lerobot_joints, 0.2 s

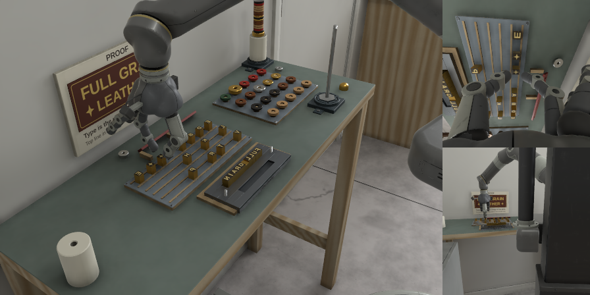R joints -37 49 12 69 -31 70 15, 571 472 61, 5 2 -100, 96 26 5, 20, tips 0 -23 176, 30 124 157, 0 21 178, -30 125 156. Torso joints 802. Base. Camera -170 885 631, 64 -51 -57, -64 -77 -3
{"j1.pos": -36.5, "j2.pos": 49.4, "j3.pos": 11.6, "j4.pos": 69.3, "j5.pos": -31.0, "j6.pos": 70.1, "j7.pos": 15.0, "grip.pos": 13, "thumb_x.pos": 0.0, "thumb_y.pos": -22.7, "thumb_z.pos": 176.2, "index_x.pos": 30.3, "index_y.pos": 124.4, "index_z.pos": 156.9, "middle_x.pos": 0.0, "middle_y.pos": 20.5, "middle_z.pos": 177.8, "ring_x.pos": -30.3, "ring_y.pos": 125.1, "ring_z.pos": 156.4, "t1.pos": 802.3, "forward.pos": 0.0, "left.pos": 0.0, "turn_left.pos": 0.0}

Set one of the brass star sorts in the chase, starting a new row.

{"j1.pos": -36.5, "j2.pos": 50.4, "j3.pos": 11.7, "j4.pos": 69.8, "j5.pos": -30.7, "j6.pos": 68.4, "j7.pos": 15.3, "grip.pos": 13, "thumb_x.pos": 0.0, "thumb_y.pos": -23.2, "thumb_z.pos": 175.5, "index_x.pos": 30.3, "index_y.pos": 123.6, "index_z.pos": 157.5, "middle_x.pos": 0.0, "middle_y.pos": 20.3, "middle_z.pos": 177.9, "ring_x.pos": -30.3, "ring_y.pos": 125.5, "ring_z.pos": 155.9, "t1.pos": 802.3, "forward.pos": 0.0, "left.pos": 0.0, "turn_left.pos": 0.0}
